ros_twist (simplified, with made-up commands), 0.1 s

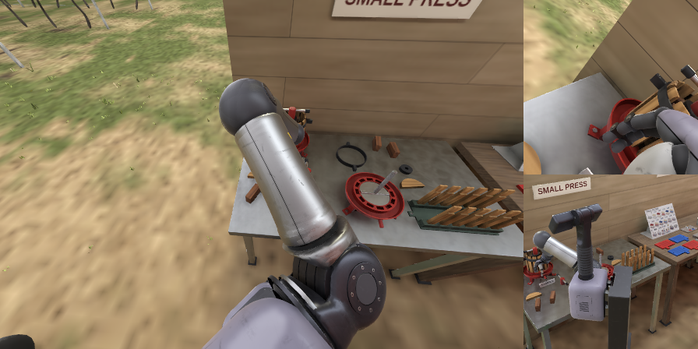R 479 -426 183, 8 14 -99, 82 -58 -1, 57, tips 13 5 105, 20 74 105, 5 74 105, -9 34 56. Base. Head -40 52. Camera 109 -50 708, 47 -39 -79, -64 -77 0

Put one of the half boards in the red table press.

twist: {linear: {x: 0.094, y: 0.058, z: -0.217}, angular: {x: 0.12, y: 0.06, z: -0.47}}
gripper: {position: 0.057}
thumb: {thumb_x: 0.000, thumb_y: 0.000, thumb_z: 0.000}
index: {index_x: 0.000, index_y: 0.000, index_z: 0.000}
middle: {middle_x: 0.000, middle_y: 0.000, middle_z: 0.000}
ring: {ring_x: 0.000, ring_y: 0.000, ring_z: 0.000}
cmd_vel: {linear: {x: 0.000, y: 0.000}, angular: {z: 0.00}}
head: {pan: 0.00, tilt: 0.00}
